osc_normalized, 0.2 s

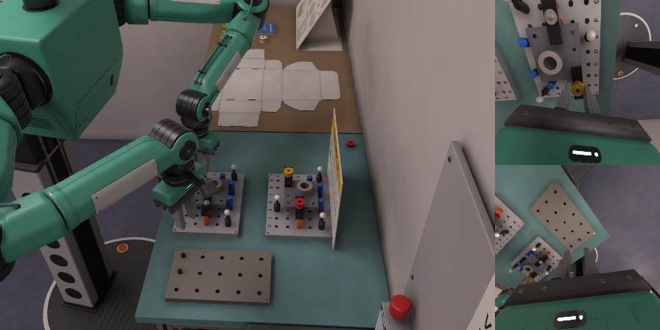R 464 -278 1105, 0 0 -100, -34 -94 0, 26. L 376 47 953, 0 0 -100, -100 9 0, 24. Camera 789 -939 1886, -20 72 -66, 97 24 -3

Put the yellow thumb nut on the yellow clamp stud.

[0.000, 0.000, 0.000, 0.000, 0.000, 0.000, 0.53, -0.003, 0.004, -0.001, -0.001, 0.010, -0.691, 0.99]
